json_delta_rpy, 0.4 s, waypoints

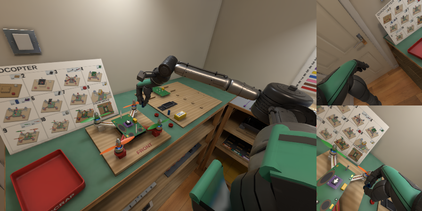R 518 -409 992, 1 0 -100, 100 -3 1, 4, tips 15 37 124, 23 56 125, 6 55 125, -10 43 56, -22 42 51. L 432 286 1086, 1 0 -100, -100 1 -1, 96, tips 15 12 123, 21 -106 124, 4 -106 125, -13 -107 122, -28 -104 102. Base. Head -46 26. Camera 128 -66 1302, 56 -64 -52, -71 -70 10

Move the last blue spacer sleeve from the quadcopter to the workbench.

{"right": {"position": {"x": -43.1, "y": -84.5, "z": -30.0}, "rotation": {"roll": 0.1, "pitch": 0.7, "yaw": 0.1}, "grip": 0.00, "thumb": {"thumb_x": 0.3, "thumb_y": 13.1, "thumb_z": -4.5}, "index": {"index_x": -1.4, "index_y": -7.6, "index_z": -2.7}, "middle": {"middle_x": -0.1, "middle_y": -6.2, "middle_z": -2.9}, "ring": {"ring_x": -0.3, "ring_y": -0.6, "ring_z": 0.2}, "little": {"little_x": 0.6, "little_y": -0.4, "little_z": 0.2}}, "left": {"position": {"x": -0.6, "y": 0.5, "z": 0.0}, "rotation": {"roll": -0.1, "pitch": 0.7, "yaw": 0.4}}, "base": {"forward": 0.2, "left": 0.5, "turn_left": 0.0}, "head": {"pan": 0.1, "tilt": 0.0}}
